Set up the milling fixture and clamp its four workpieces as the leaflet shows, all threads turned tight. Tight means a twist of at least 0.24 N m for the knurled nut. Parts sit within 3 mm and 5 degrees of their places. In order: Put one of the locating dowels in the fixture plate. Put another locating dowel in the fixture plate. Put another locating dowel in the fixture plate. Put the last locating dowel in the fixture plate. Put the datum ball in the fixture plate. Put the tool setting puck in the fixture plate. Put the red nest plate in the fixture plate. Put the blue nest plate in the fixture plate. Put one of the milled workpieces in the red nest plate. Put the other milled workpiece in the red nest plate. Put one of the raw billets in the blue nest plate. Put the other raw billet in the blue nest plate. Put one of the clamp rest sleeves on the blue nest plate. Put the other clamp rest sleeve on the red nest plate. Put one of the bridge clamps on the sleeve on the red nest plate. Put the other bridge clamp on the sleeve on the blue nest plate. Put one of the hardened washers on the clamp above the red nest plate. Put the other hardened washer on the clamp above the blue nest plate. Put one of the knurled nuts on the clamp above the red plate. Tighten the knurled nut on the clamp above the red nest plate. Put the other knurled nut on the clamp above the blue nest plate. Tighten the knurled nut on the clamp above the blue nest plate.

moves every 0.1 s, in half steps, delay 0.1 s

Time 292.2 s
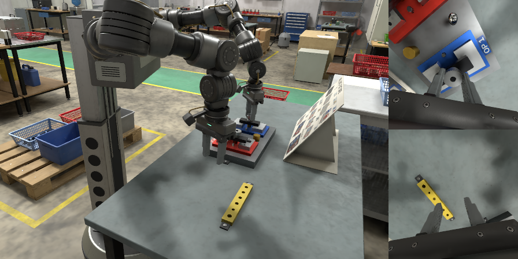C526 R518606425500600500433500574046e467515399 L566620535500600500475500597037e539516582

hold
L500498502500498500500
L500498500500490500500
L500500500500454500500
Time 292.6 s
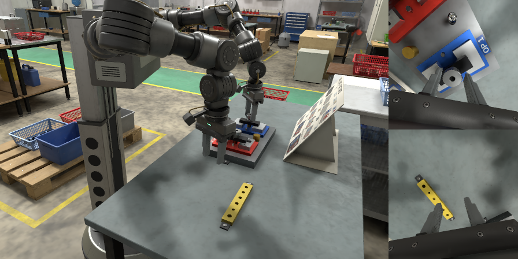C526 R518606425500600500433500574046e467515399 L566620536500600500473500596046e539516582

L500500500500414500500
L502500500500390500500
L502500500500386500500
L500500502500386500500
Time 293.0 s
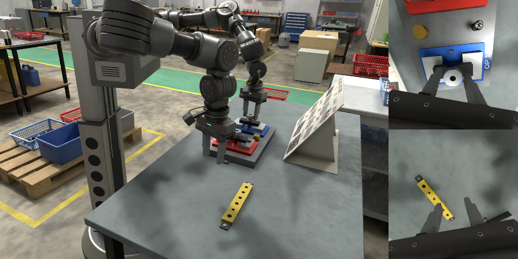C526 R518606425500600500433500574046e467515399 L566620536500600500418500558046e540521584

L498500500500384500500
L498500500500386500500
L500500500500386500500
L502500500500386500500
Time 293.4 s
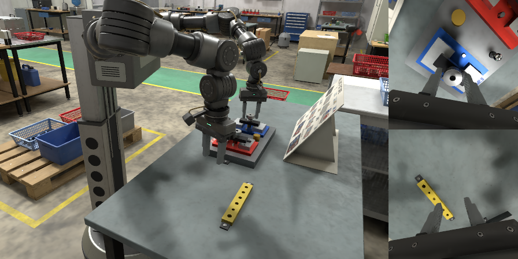C526 R518606425500600500433500574046e467515399 L566620536500600500402500482046e542526587

L500500500500384500500e502516504
L498500502500386500500
L500498500500386500500e500502500
L500500500500386500500e498498496
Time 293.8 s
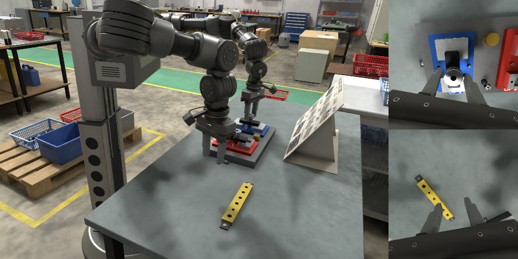C526 R518606425500600500433500574046e467515399 L566620536500600500445500416046e542530588

L500500500500384500500e498496496
L498500502500384500500e500496500
L500498500500384500500
L500502500500386500500e500502498
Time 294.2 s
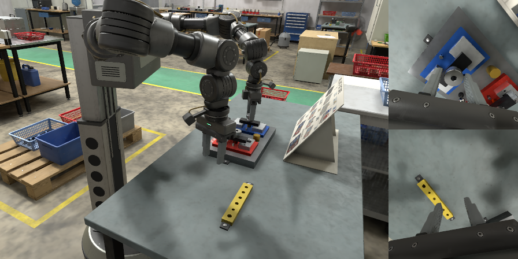C526 R518606425500600500433500574046e468514399 L566620536500600500523500403046e542529588

L500502502500386502500e500500500
L500498500500386502500e500498500
L500498500500384500500e500498500
L500500500500386500500e500496500
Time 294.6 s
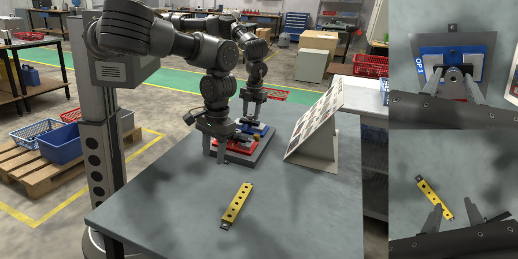C526 R518606425500600500433500574046e467515399 L566620536500600500586500448046e542529588

L500500500500384500500e498498496
L500500502500384500500e500498500
L500498500500384500500e500502500
L500500500500386500500e500504500
